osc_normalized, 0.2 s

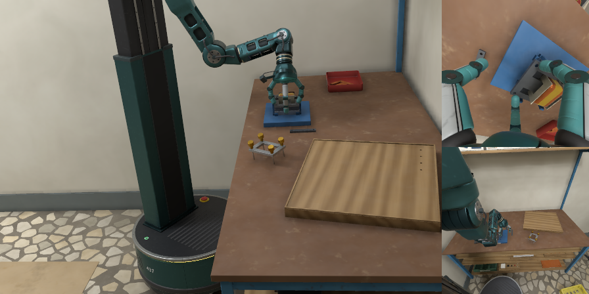R 444 189 86, -2 4 -100, -55 84 4, 96, tips 0 -62 152, 48 28 151, -46 26 152. Base. Camera 1497 -1322 774, -62 66 -42, 76 65 -10

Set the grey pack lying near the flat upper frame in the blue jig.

[0.002, -0.003, 0.009, 0.000, 0.000, 0.000, -0.42, 0.000, 0.000, 0.000, 0.025, 0.017, 0.004, -0.025, 0.014, -0.001, 0.000, 0.000, 0.000]
